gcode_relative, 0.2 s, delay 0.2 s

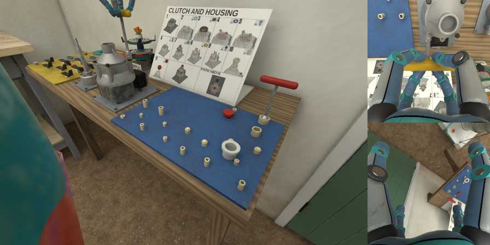R 383 -249 1301, 0 0 -100, 0 100 0, 126, tips 0 -73 123, 72 0 123, 0 72 123, -72 0 123. L 370 576 1061, 0 1 -100, -80 60 0, 18, tips 0 15 122, 16 0 122, 0 -17 122, -16 0 122. Base. Head 47 37. Camera 135 64 1089, 54 58 -61, 73 -68 0

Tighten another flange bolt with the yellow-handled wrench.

T2 G91 G1 X0.1 Y0.8 Z-2.7 A0.0 B0.0 C0.0 S3.8
